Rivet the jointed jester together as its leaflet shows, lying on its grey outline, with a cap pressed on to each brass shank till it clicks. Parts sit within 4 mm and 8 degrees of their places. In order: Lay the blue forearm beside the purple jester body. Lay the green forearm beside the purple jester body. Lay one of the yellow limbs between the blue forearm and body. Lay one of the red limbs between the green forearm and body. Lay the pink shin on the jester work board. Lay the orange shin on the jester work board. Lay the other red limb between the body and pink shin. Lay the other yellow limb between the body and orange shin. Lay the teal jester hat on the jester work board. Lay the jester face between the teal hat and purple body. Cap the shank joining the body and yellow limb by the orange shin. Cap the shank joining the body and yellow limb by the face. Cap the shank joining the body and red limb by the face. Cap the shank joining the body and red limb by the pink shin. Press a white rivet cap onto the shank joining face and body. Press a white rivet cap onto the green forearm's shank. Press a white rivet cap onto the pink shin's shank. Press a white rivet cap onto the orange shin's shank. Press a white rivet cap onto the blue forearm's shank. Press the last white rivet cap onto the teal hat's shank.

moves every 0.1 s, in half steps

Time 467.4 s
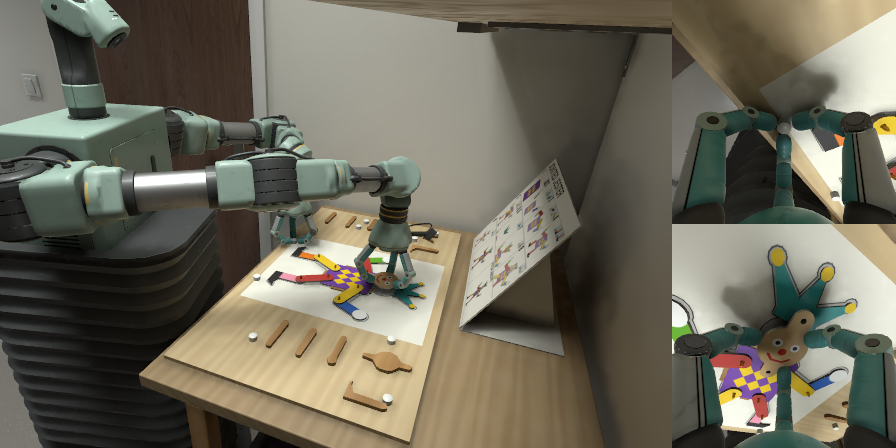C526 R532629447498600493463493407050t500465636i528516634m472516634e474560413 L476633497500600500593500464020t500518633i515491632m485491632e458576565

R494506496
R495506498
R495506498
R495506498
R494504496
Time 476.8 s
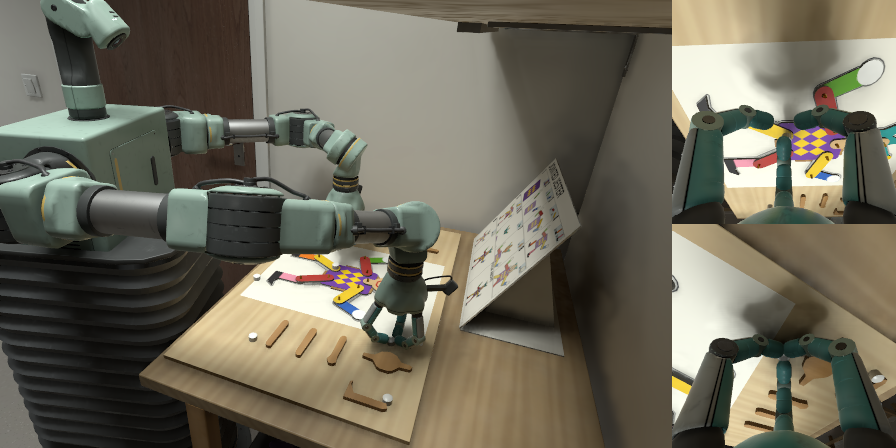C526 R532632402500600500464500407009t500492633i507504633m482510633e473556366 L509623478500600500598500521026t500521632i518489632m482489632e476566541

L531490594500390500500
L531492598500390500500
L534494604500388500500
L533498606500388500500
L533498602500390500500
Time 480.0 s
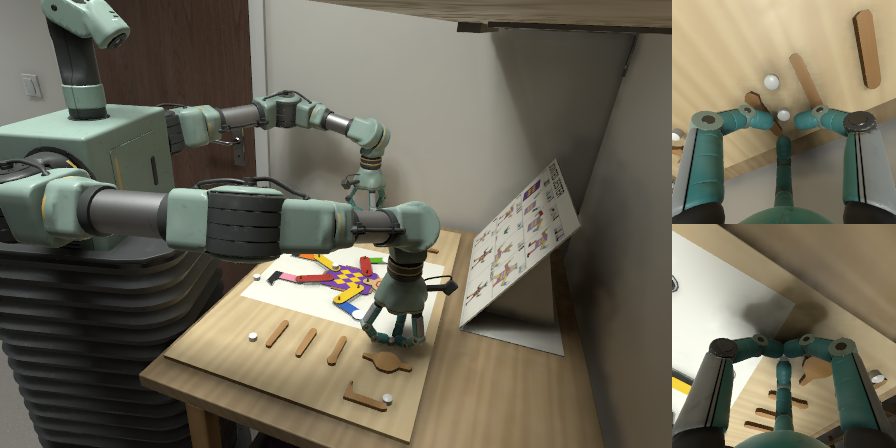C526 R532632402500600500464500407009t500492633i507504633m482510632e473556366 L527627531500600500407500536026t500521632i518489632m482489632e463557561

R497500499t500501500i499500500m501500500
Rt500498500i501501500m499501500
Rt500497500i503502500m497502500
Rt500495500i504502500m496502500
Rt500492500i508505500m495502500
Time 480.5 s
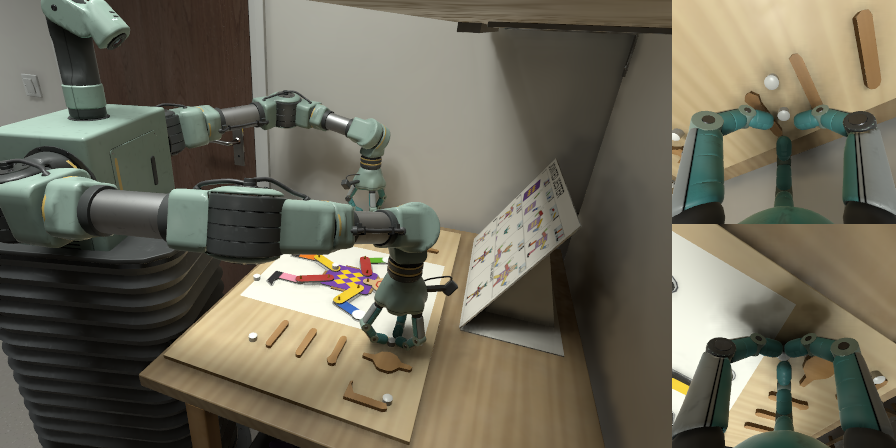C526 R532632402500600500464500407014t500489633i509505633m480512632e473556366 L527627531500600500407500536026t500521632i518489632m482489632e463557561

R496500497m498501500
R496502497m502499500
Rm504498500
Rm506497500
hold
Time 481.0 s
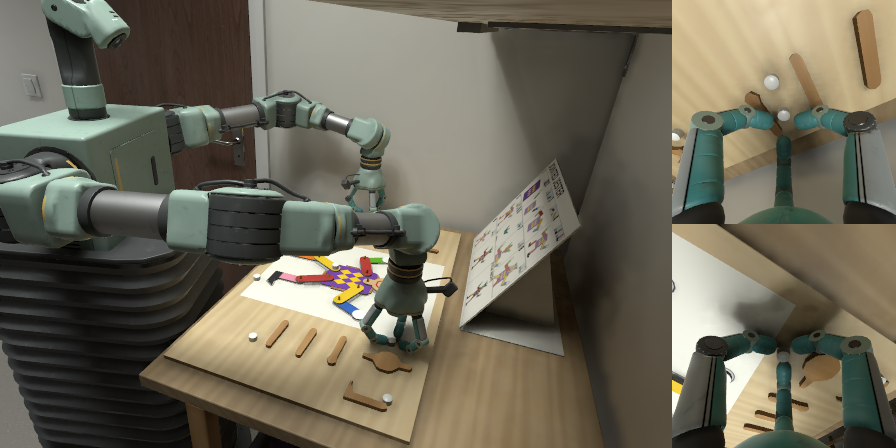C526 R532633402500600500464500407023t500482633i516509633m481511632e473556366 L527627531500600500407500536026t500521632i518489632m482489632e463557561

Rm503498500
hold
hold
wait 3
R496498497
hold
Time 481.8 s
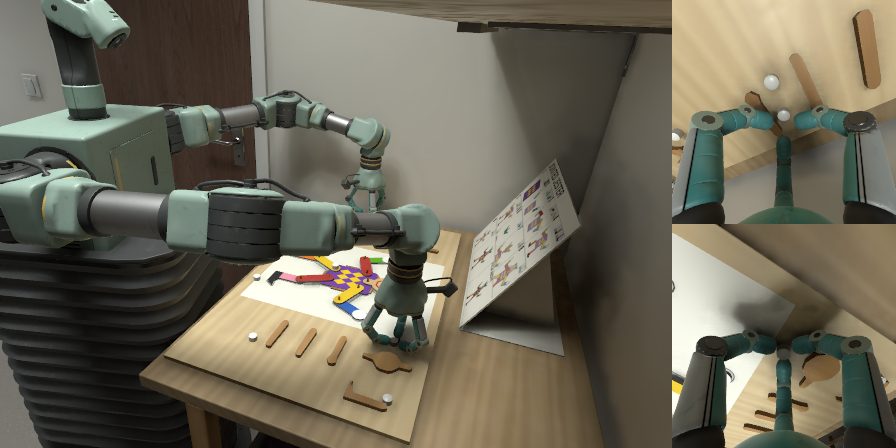C526 R532633402500600500464500407021t500482633i516509633m484509632e473556366 L527627531500600500407500536026t500521632i518489632m482489632e463557561

hold
hold
Rt500505500i495497500m504498500
hold
Rt500505500m504498500
Rt500504500i495497499m504498500
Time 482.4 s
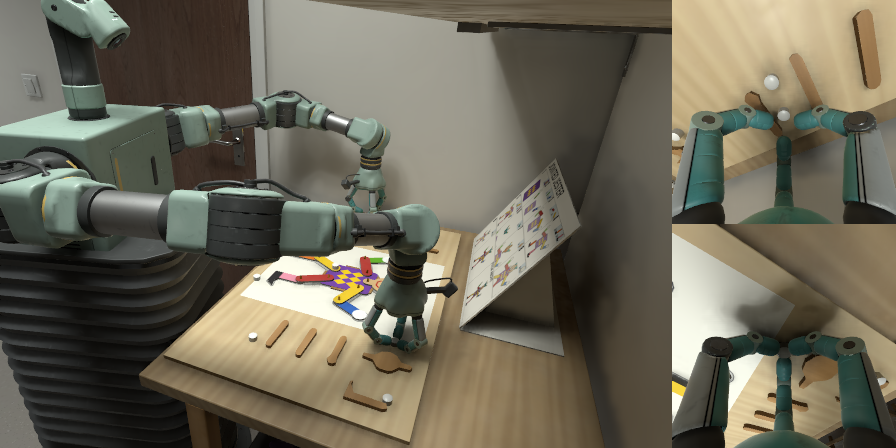C526 R532633402500600500464500407012t500487633i512507634m487508633e473556366 L527627531500600500407500536026t500521632i518489632m482489632e463557561

Rt500503498i494497496m505497497
Rt500509492i486492488m513492489
Rt500515487i479488479m520488480
Rt500516486i478487478m522488479
Rt500516487i479487479
R496496500
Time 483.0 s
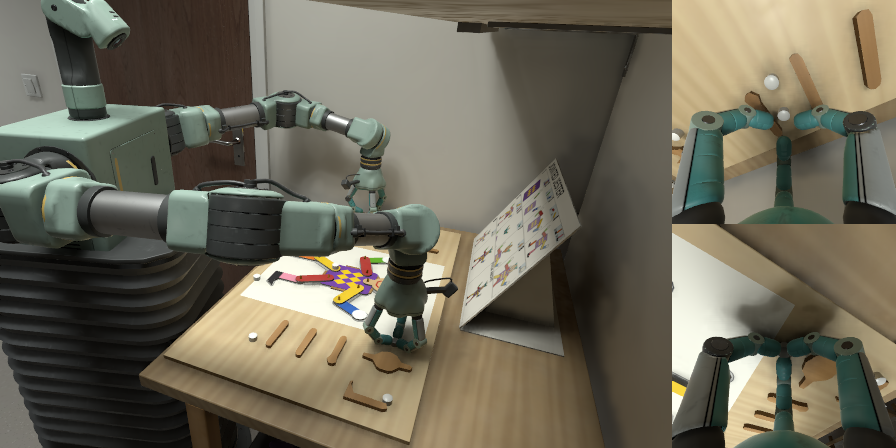C526 R532633402500600500464500407010t500487632i511506632m488507632e473556366 L527627531500600500407500536026t500521632i518489632m482489632e463557561

R496486500m521488480
R495470504
R489456523
R477454553
R465462585
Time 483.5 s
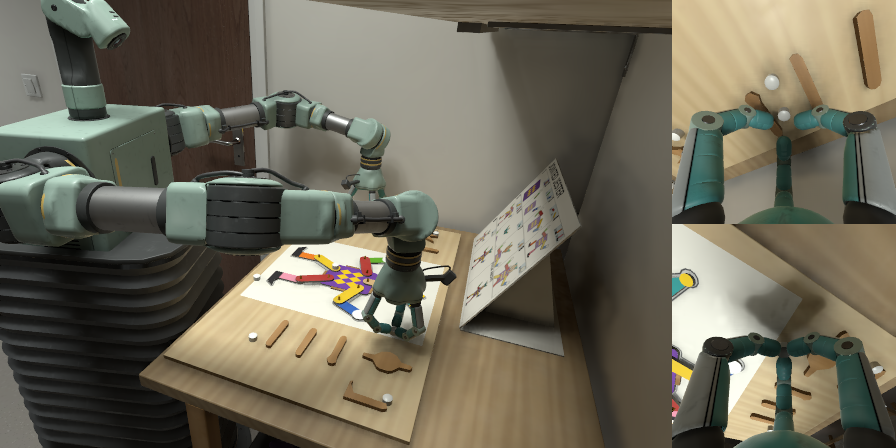C526 R531627405500600500464500407010t500487632i511506632m488507632e473552367 L527627531500600500407500536026t500521632i518489632m482489632e463557561

R457474611
R454486623
R453494624
R456496616
R460498603 L496496497
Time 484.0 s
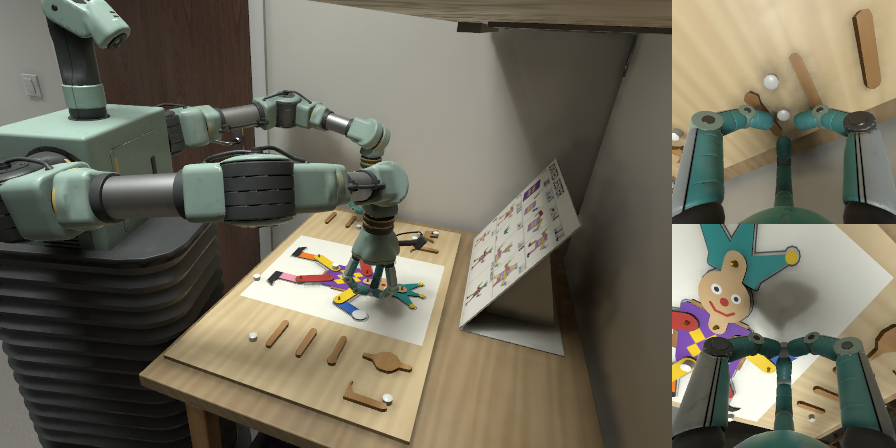C526 R522624431500600500464500407010t500487632i511506632m488507632e475549380 L527627532500600500407500536026t500521632i518489632m482489632e463557560

R466500582
R474504561
R481504540
R490502520502500499500
hold
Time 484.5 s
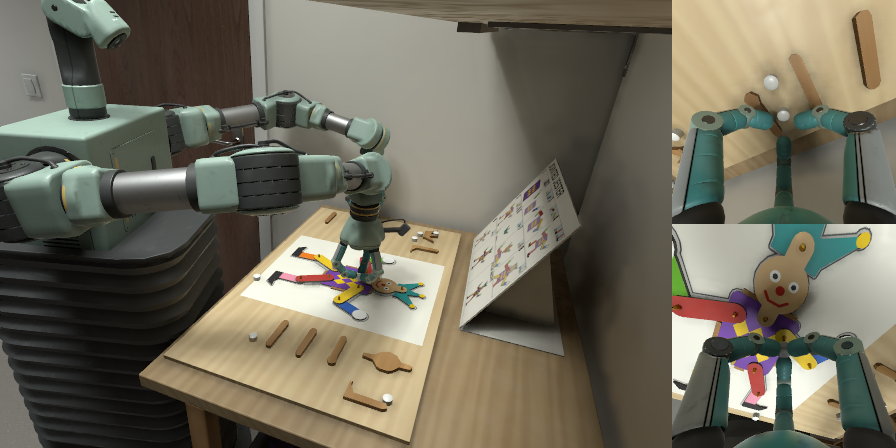C526 R517625445500600500464500407010t500487632i511506632m488507632e476550389 L527627532500600500407500536026t500521632i518489632m482489632e463557560

hold
hold
hold
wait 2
R497504495 L497506499t500499500i499501500m501501500
R498512492 L496514497502498499500t500497499i496502498m504502498
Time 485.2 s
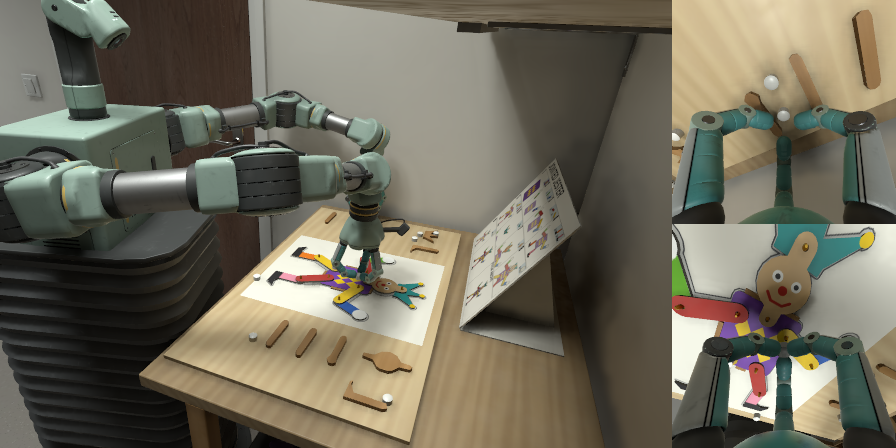C526 R517625445500600500464500407010t500487632i511506632m488507632e476550389 L527627531500600500407500536026t500521632i518490632m482490632e463557561

R497518493t500516486i478488480m521487480 L496522497t500499500i499500500m501500500
R497516495 L496524497t500498499i497502498m503502498
R496514497 L497522499t500501500i500500501m500500501
R497510499 L497514499t500498499i497502499m503502499
R497510499 L497506499t500496499i495503498m505503498
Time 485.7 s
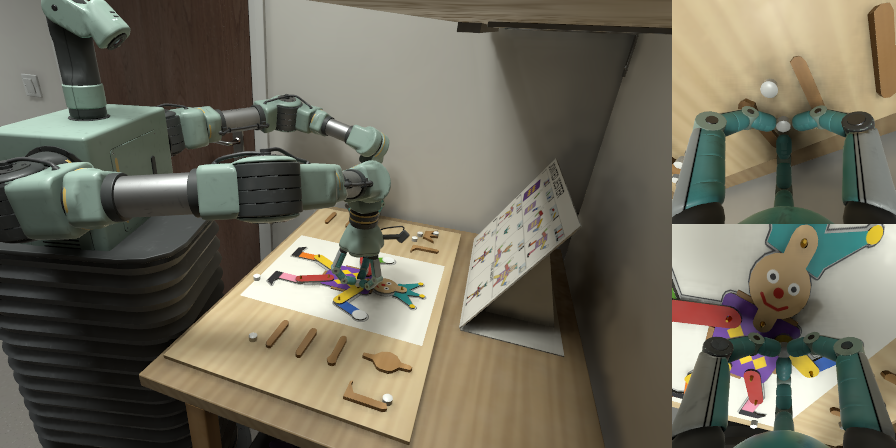C526 R517629444500600500464500407010t500487632i511506632m488507632e476553388 L527633532500600500407500536020t500519632i515491632m485491632e463560560

R497510499 Lt500500501i499500500m501500500
R496512497 Li502499502m498499502
R496512497
R496516497
R496520497
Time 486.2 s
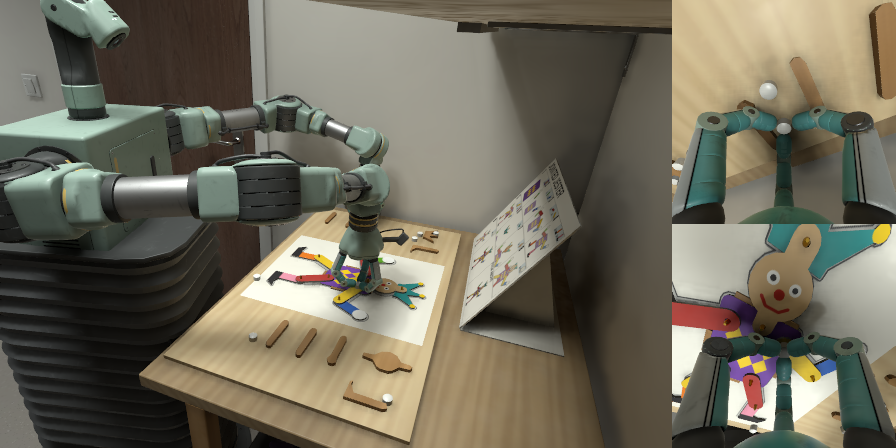C526 R517631444501600501464501407010t500487632i511506632m488507632e476554388 L527633531500600500407500536020t500519632i515491633m485491633e463560560

R496520497
hold
hold
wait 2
L501498497
hold
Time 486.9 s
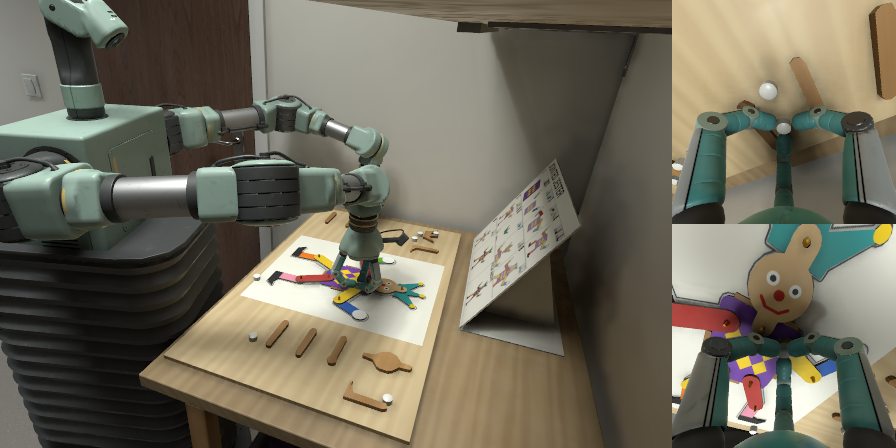C526 R517631444501600501464501407010t500487631i511506632m488507631e476554389 L527633531500600500407500536020t500519632i515491633m485491633e463561560

hold
hold
R496508497t500512491i483490485m517490486 L500498500t500495500i496502500m504502500
R496500497t500504497i493496496m507496496
R496498497t500499500i500501500m500501500 Lt500495500i495503500m504503500
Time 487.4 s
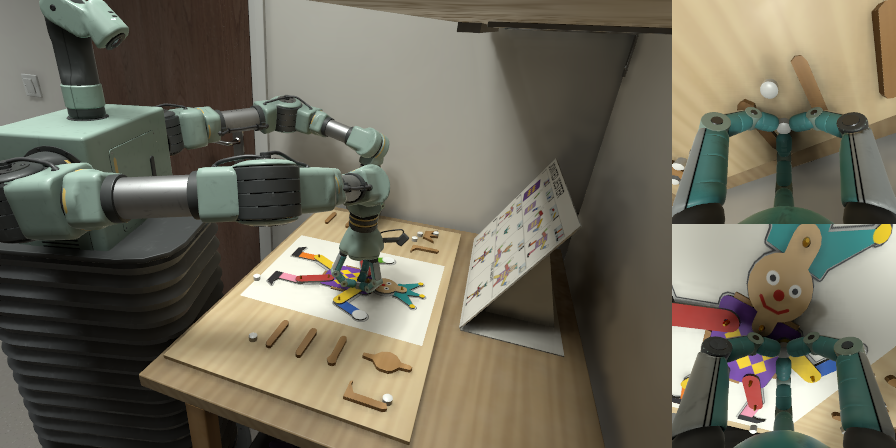C526 R517631444500600500464500407010t500487632i511506632m488506631e476554389 L527633532500600500407500536013t500515633i513493633m487493633e464561560

Rt500498500i502501500m498501500 Lt500496500i495502500m504503500
Rt500496500i503502500m497502500 L496498497t500497498i495502497m505502497
Rt500496500i504502500m496502500 Lt500491493i487507489m514507489
Rt500495500i506504500m495503500 Lt500485487i480511480m521511480
R496494497t500496501m497502501 Lt500484487i479512479m522512479
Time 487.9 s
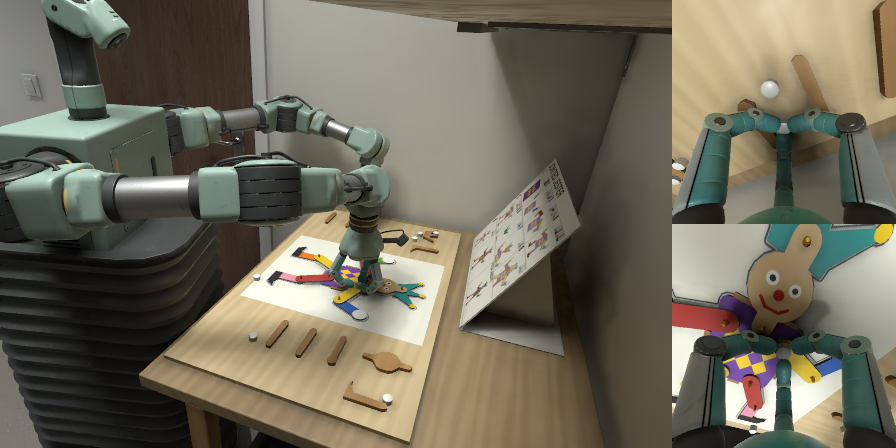C526 R517631444500600500464500407022t500481632i516509632m483509631e476554388 L527633531500600500407500536010t500513632i511493632m489493632e463561560

R493476499i503502501 Lm521512480
R485458501 L496494497
R456448505500506500500 L497480493
R423452510500514500500 L496464482i479513479
R387464514500520500500e494474469 L495454452
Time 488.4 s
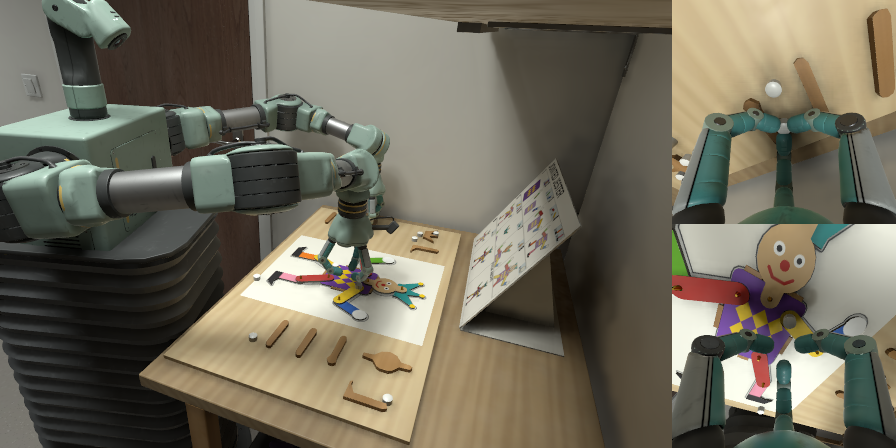C526 R509623445500600500460500409026t500479633i518511633m482510632e475548386 L527630530500600500407500536010t500513632i511493632m489493632e463559560

R366476517500524500500e494484469 L493458419
R352486519500524500500e497494479 L491468387
R350494520501524502500 L491478369
R352500519501524502500 L489486361
R361506519501524502500 L489492359498500501500
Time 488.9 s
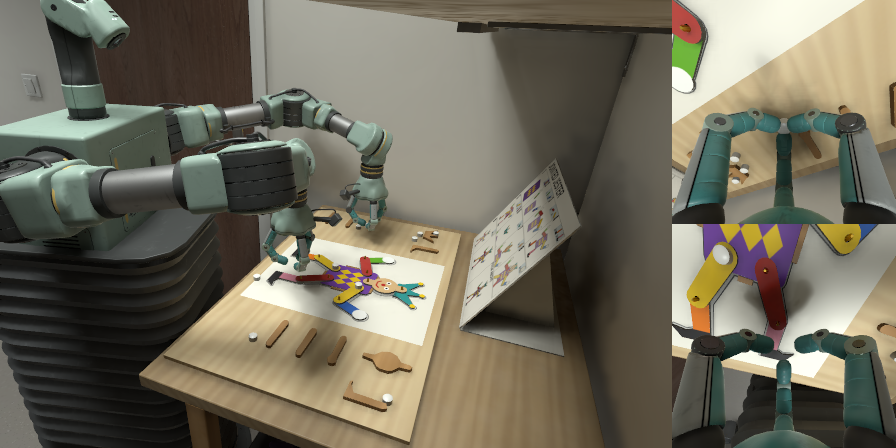C526 R478622450501600501444501417026t500479633i518511633m482510632e475546381 L526625505500600501407500536010t500513632i511493632m489493632e471554550

R377512516499524503500 L489494359
R396516514499524503500 L488496358
R425522509501522502500 L489496359
R452526505500516500500 L489498364
R474518501500510500500 L491498378
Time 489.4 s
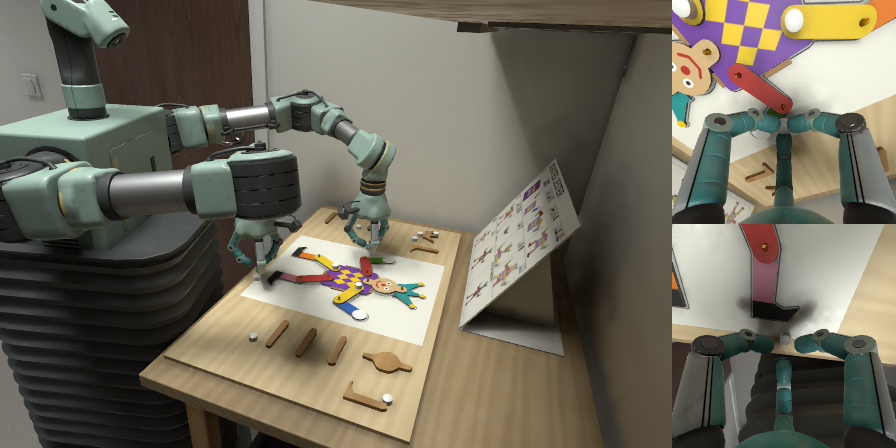C526 R460626452500600500432501427026t500479633i518511633m482510632e476550386 L524625475500600500407500536010t500513632i511493632m489493632e480552531

L490500394
L493502419
L493502439
L495500467499502498500
L497498484
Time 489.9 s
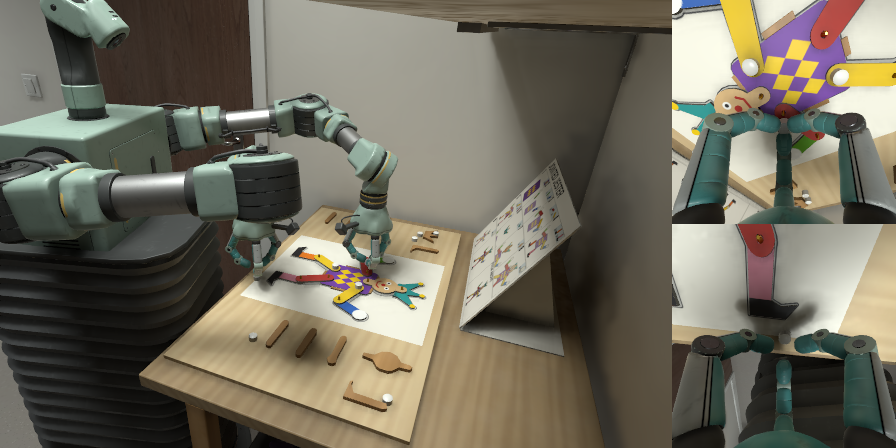C526 R459627452500600500431500428026t500479633i518511633m482510632e476551387 L523626460500600500407500536010t500513632i511493632m489494632e484552517

hold
hold
hold
R497498499
hold
L496496502
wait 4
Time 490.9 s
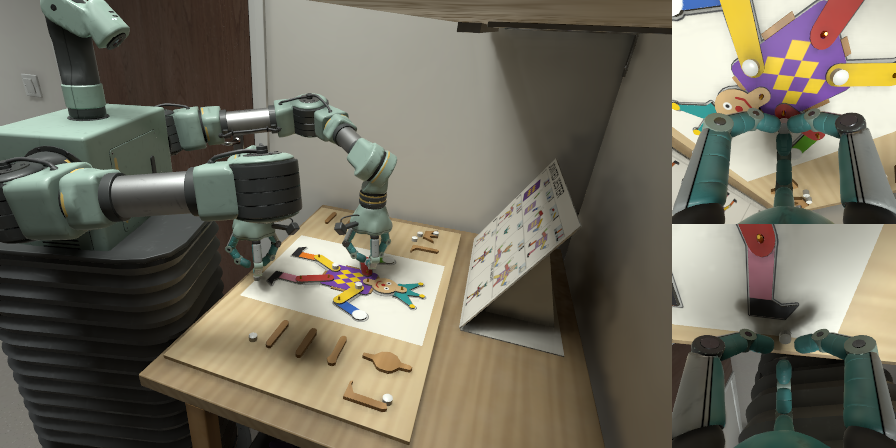C526 R459627453500600500431500428026t500479633i518511633m482510632e476551387 L523625460500600500407500536010t500513632i511493632m489494632e484552518

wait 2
R499508498t500502500i498499499m501499500 L496508497
R500518496t500506498i493496496m506496497 L496516497
R500526496t500502499i497498498m502499499 L496520497
R499526498t500505497i493496496m507496496 L497516499
R497520499t500498501i502501502m499501502 L496514497
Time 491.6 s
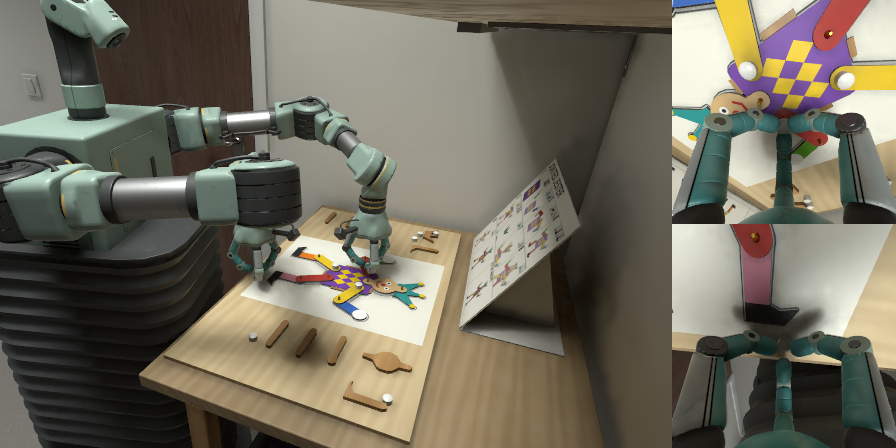C526 R459631452500600500431500428016t500483631i514508630m486508630e476554387 L523629460500600500407500536010t500513632i511493632m489494632e484554517

R497514499 L497512499
R497508499 L497512499
Rt500499501 L497510499
L497512499
L497512499
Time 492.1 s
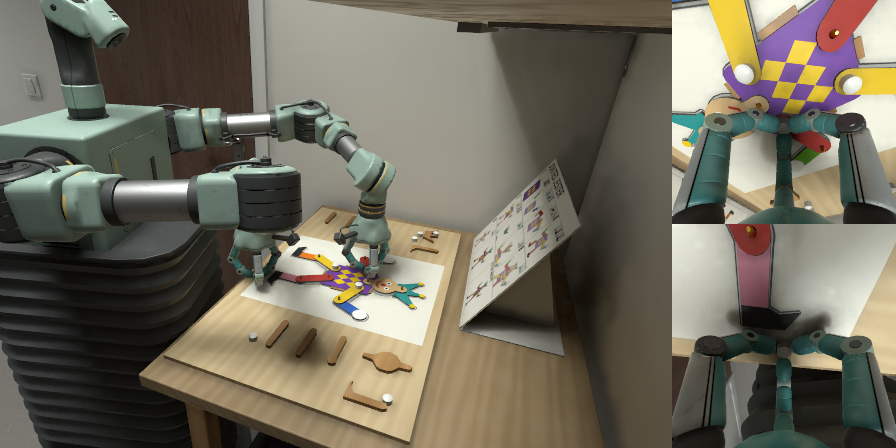C526 R459633452500600500431500428020t500481633i516509632m485509633e476556387 L523631460501600500407501536010t500513632i511493632m489493632e484556517

L497518499
L497522499
hold
hold
hold
L496520502
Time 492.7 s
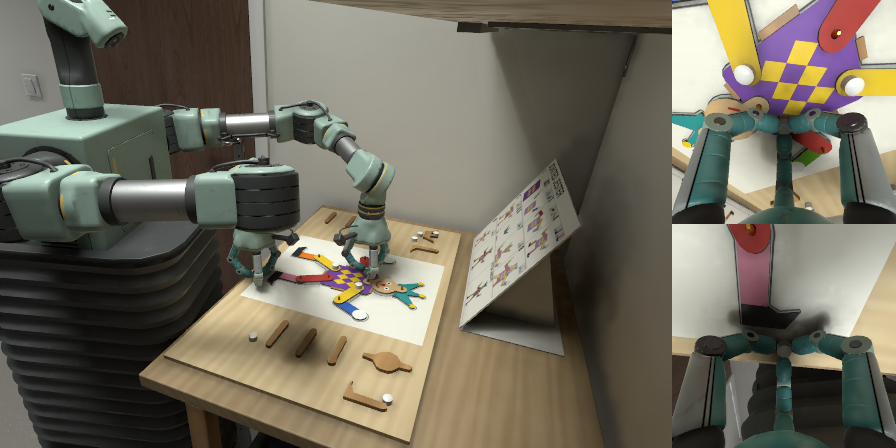C526 R459633452500600500431500428020t500481633i516509632m485509633e476556387 L523632459501600500407501536010t500513631i511494631m488494631e485557517

R502498499
R504498498
hold
R502498499
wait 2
Rt500505500i496498500m504498500 L496510500t500492495i488507492m512507492
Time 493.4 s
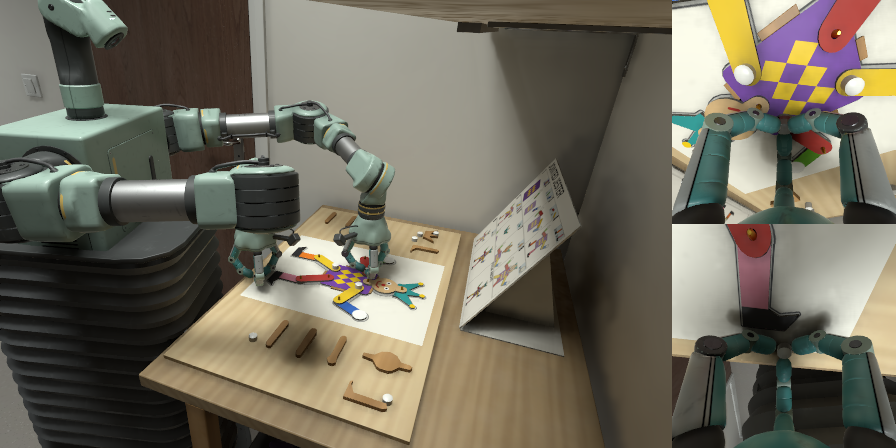C526 R460633452500600500431500428020t500482633i516509632m485509633e476556387 L523632459501600499407501536010t500513631i511494631m488494631e485557517

L496500500t500499500i499500500m501500500
Rt500505500i496498500m505498500 L496498500t500502500i501499500m499500500
Rt500505500i496497500m502499500 Lt500503500i502499500m498499500
Rt500505496i492495494m509495493 Lt500504500i503498500m497498500
Rt500511491i484490486m517490485 L496498500t500506500i505497500m495497500
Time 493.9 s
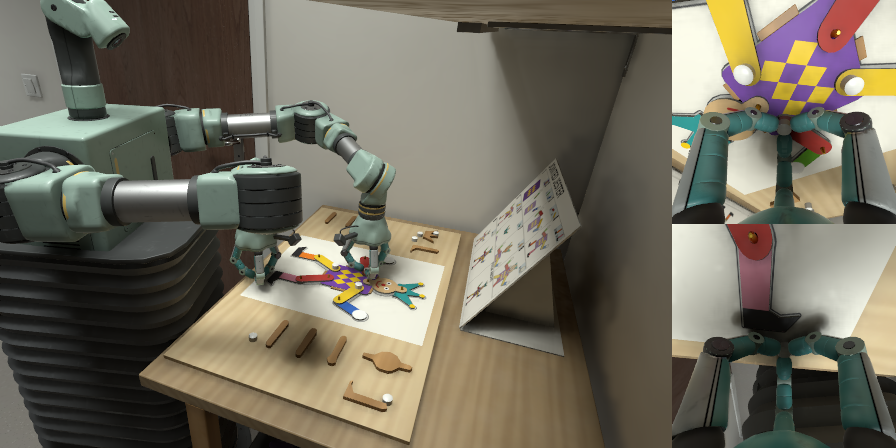C526 R460633452500600500431500428011t500487632i512507632m488507632e476556387 L523632460500600500407500536017t500517631i514492632m486492632e485556517

Rt500514488i481489482m520488481 Lt500504501i505497501m495497501
Rt500510492i485491487m516491487 L497494499m497498501
L498478501t500501501
L497462508500498500500i502499501
Rt500510493 L498452532500492500500
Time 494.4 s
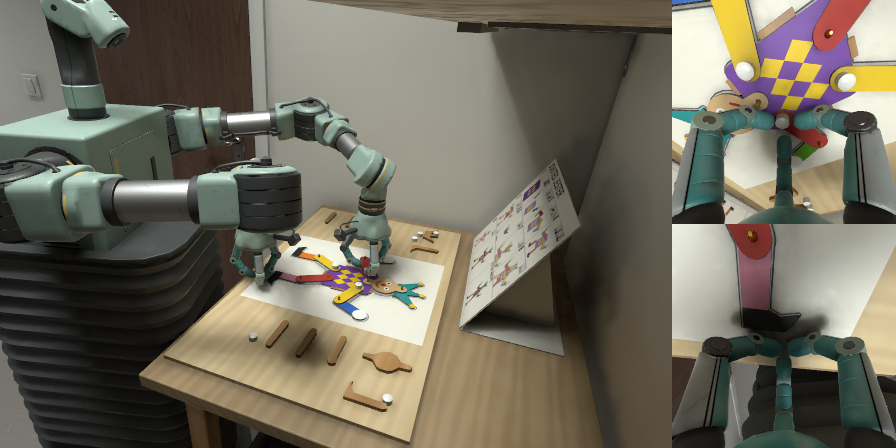C526 R460633452500600500431500428010t500488631i512507632m489506632e476556387 L523628461500600500407500536025t500521632i518489633m482490633e484555518

R497496499 L496452562500484500500
R500480500 L495462593500474500500
R507464501 L493472616500468500500
R534454502 L493484630500466500500
R563456501 L494490636501466502500
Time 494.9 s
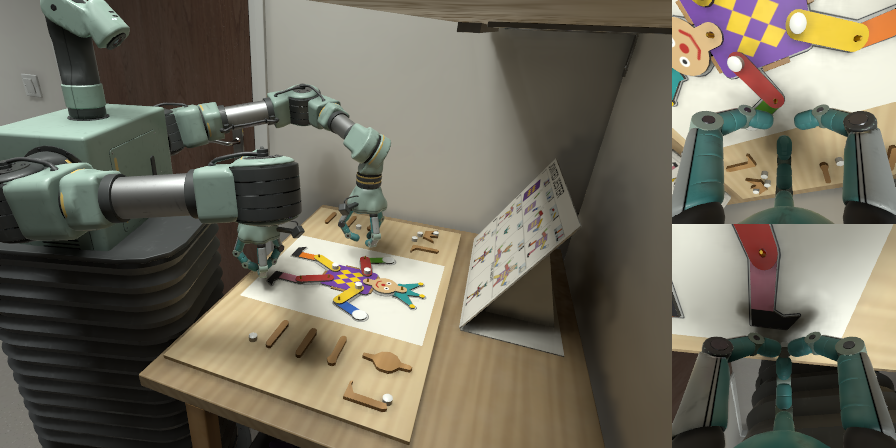C526 R463628453500600500431500428010t500488632i512507632m489506632e476552386 L522622483501600499401501516026t500521632i519489633m482490633e478549535

R594466502 L494496636501466502500
R612478502 L495498633501466502500
R620490501 L495502629500466500500
R618496502 L493506621500464500500e456504565
R606498500 L494512605500464500500
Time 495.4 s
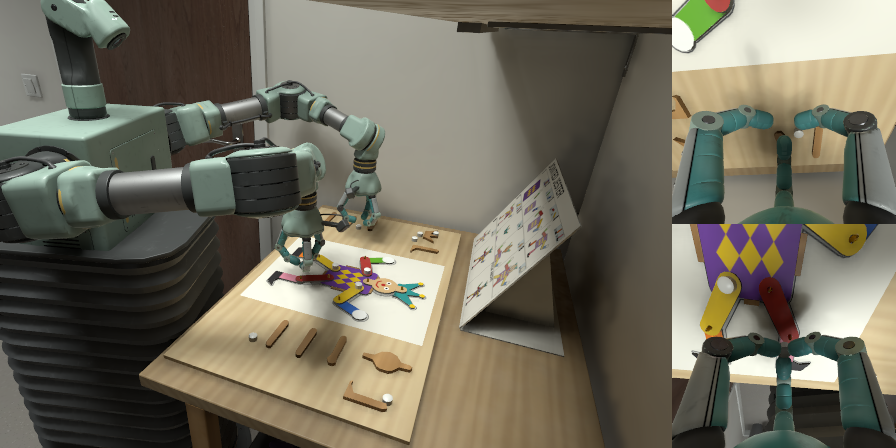C526 R488625453500600500431500428010t500488632i512507632m489506632e476549385 L521623512500600499401500489026t500521632i519489633m482490633e467550554

R589500502i483491486m517491486 L494516585502466499500
R569502501t500512492i482490485m518490485 L497520559502472499500
R548502499 L496522537502478499500
R528502498i482490484 L497514517
L496506506500494500500
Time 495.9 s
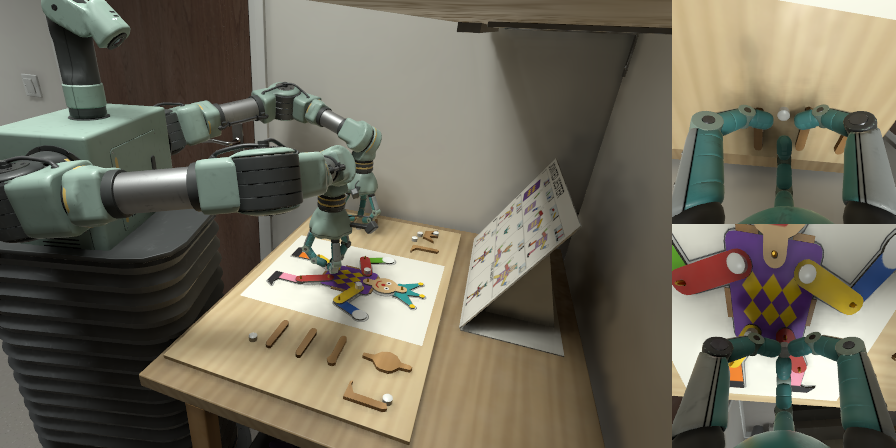C526 R501625454500600500431500428010t500488632i512507632m488506632e476550389 L521627522500600500404500472026t500521632i519489633m482490633e462551560

hold
hold
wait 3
L498496496
R495496498
hold
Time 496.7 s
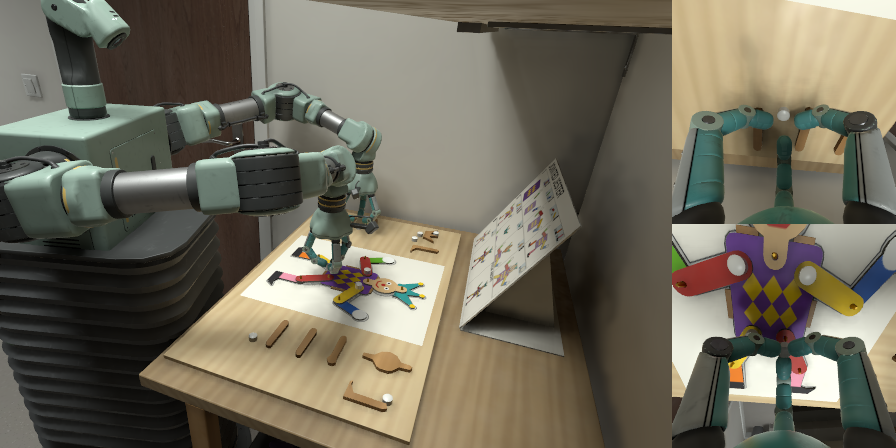C526 R501625454500600500431500428010t500488632i512507632m488506632e476550389 L521627522500600500404500472026t500521632i519489633m482490633e462552560

hold
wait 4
R496506497 L497504495t500498500i498501499m502501499
R496514495 L497514495503500501500t500494497i492505495m508504495
R496518495 L497522495t500498499i497502498m503501498
R498516496 L496524497t500494497i492505495m508504496
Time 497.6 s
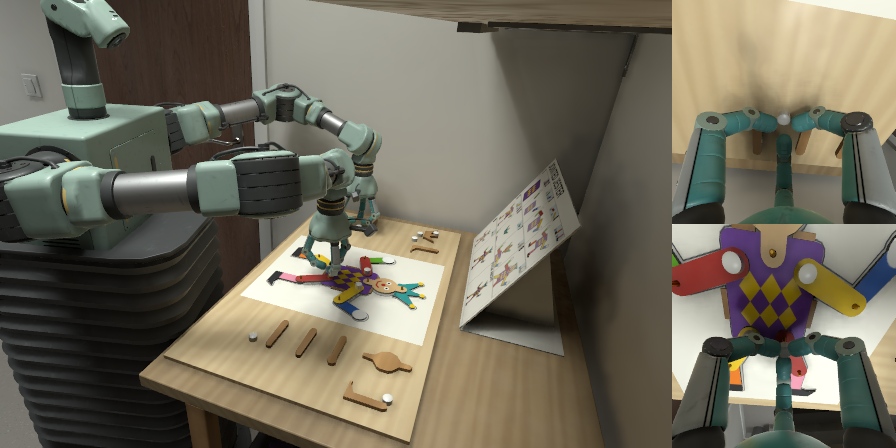C526 R500627454500600500431500428010t500488632i512507632m488506632e476552389 L521630522500600500404500472016t500517631i514492630m487492630e463553559

R499512498 L497520499t500500501i499500501m500500501
R497512499 L497514499t500496499i495503498m505503498
R497512499 Lt500503503i504497504m495497504
R496512497t500511492i482491484m519491485 Lt500503502i505497503
R499512498 Li506496504m494496505
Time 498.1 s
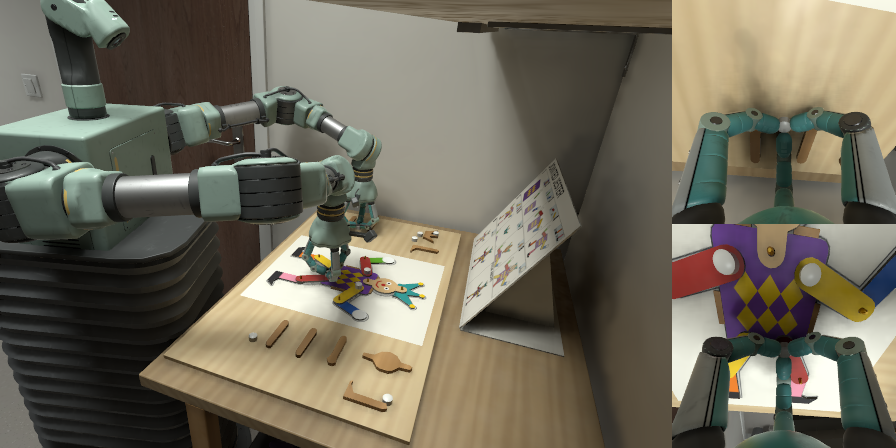C526 R500631454500600500431500428010t500488632i512507632m488506632e476554389 L521633522500600501404500472016t500517632i514492631m487492631e464554559

R499512498 Li503499501m496498502
R497514499t500512491i481490482m520491483 Lm499500500
R496518497t500514490i479489480m522489481 Li499500500
R497518499i478488480m522489480
Rt500515488i479487481m522488480
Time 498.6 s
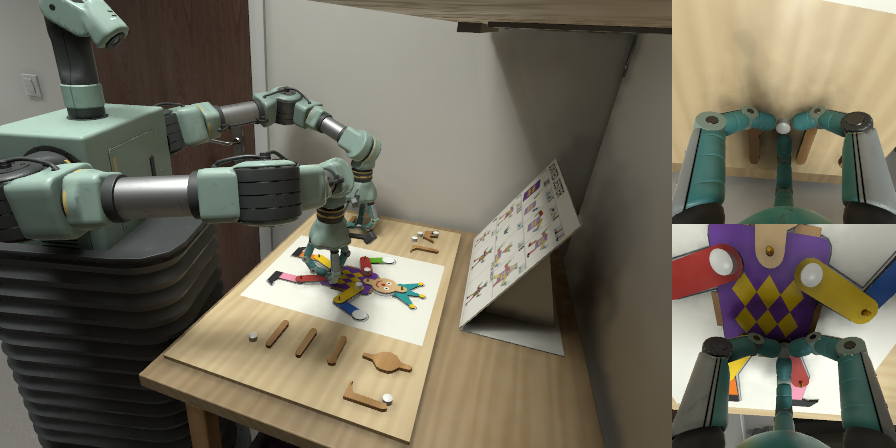C526 R500632454501600500431501428010t500488631i512507631m488507631e476555389 L520633522500600501404500472021t500519633i516491633m484491633e464554559

hold
hold
hold
hold
L500498500
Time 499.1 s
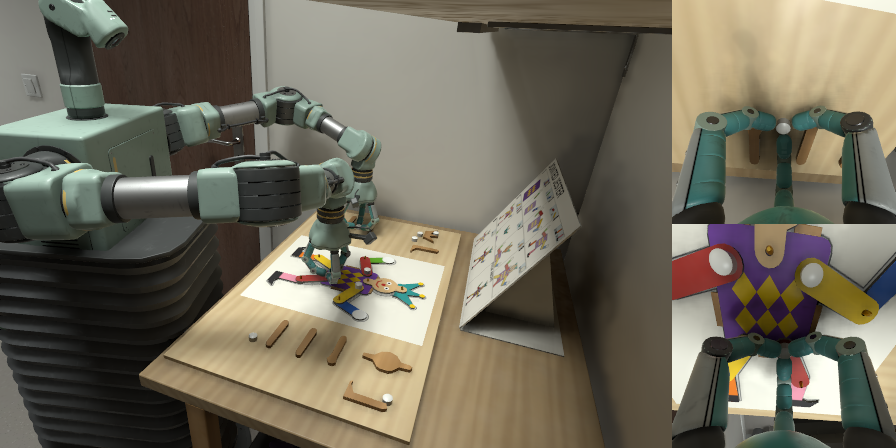C526 R500632454501600500431501428010t500488631i512507631m488507631e476555390 L520633522500600501404500472021t500519633i516490633m484491633e464555559

hold
hold
hold
hold
hold
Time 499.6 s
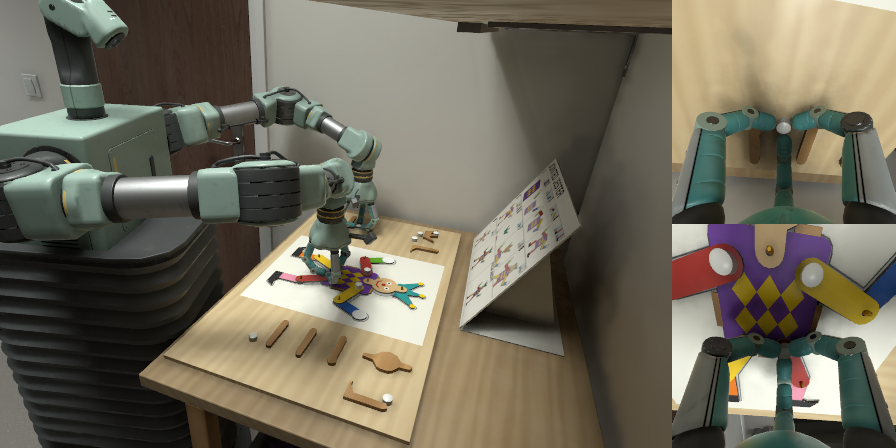C526 R500632454501600500431501428010t500488630i512507631m489507631e476555390 L521633522500600501404500472021t500519633i516490633m484491633e464555559

hold
R498508496t500510494i485491489m515491489 Lt500495500i496503500m505502500
R496500497t500502499i496498498m504497498
Rt500499500i501500500m499500500 Lt500495500i496503500m505502500
R496500497t500497500i502501500m498501500 Lt500496500i495503500m505503500
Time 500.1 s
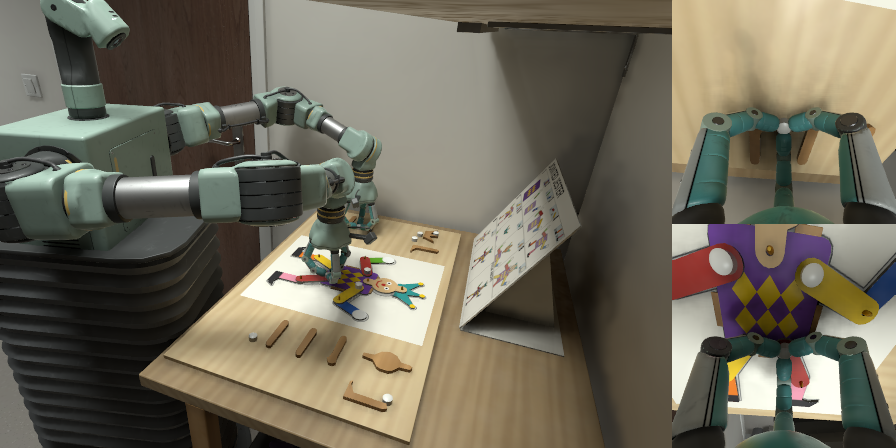C526 R500632454500600500431500428012t500487631i513508631m488507631e476554390 L521633522500600501404500472012t500514633i512493633m488493633e464555559

Rt500496500i503502500m497502500 Lt500497497i495503496m505503496
R496498497t500495500i504502500m496503500 Lt500491492i487508488m513508488
Rt500495501i504502501m496503501 Lt500485487i480512479m520512479
R497494499 Lt500484487i479512479m521512479
R496478497t500498501m498501501 Lt500484488m521512480
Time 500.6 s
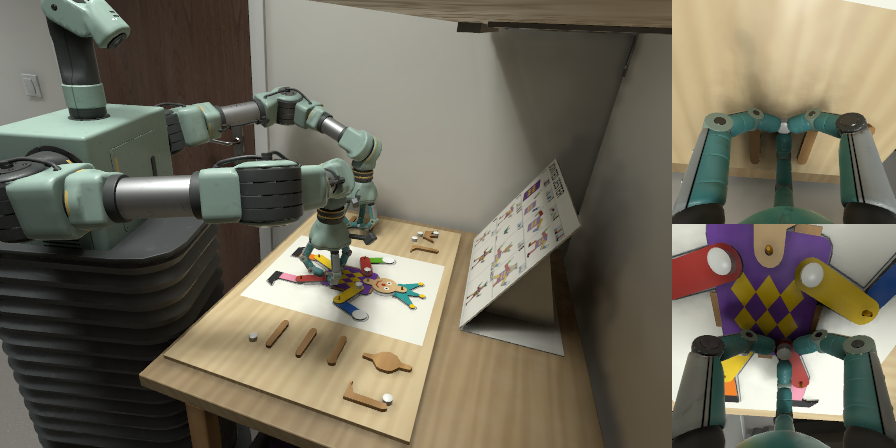C526 R500632454500600500431500428024t500480632i517510632m483510632e476555389 L521633522500600501404500472010t500513631i511494632m489493632e464554559

R495460494t500499501 L496494497
R482444480 L497480493
R465438463 L498464481i478512479
R441444442 L499456452500504500500
R423458421 L499458419500508500500
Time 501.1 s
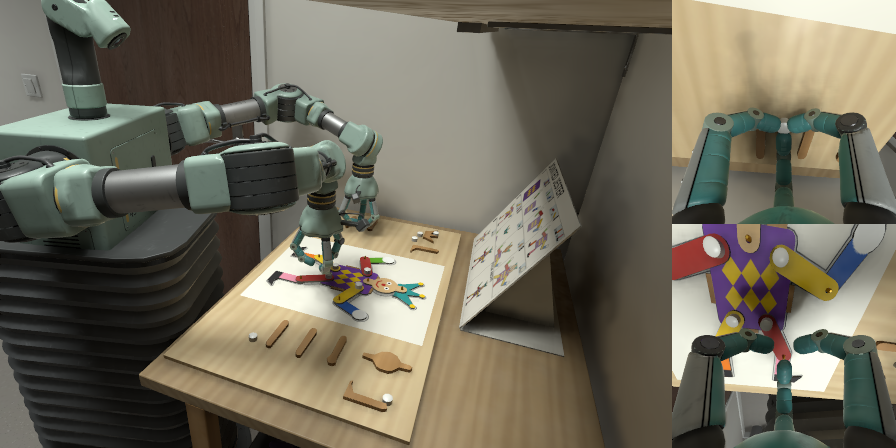C526 R494621447501600500431501428025t500479633i518510632m482511632e475547382 L521628518500600500404500473010t500513632i511494632m489493632e464552558

R410476408 L500468387500512500500
R405488403 L500478369500512500500
R407496407 L501486362500512500500
R412498413 L500492360499512498500
R425498425 L500496360499512498500
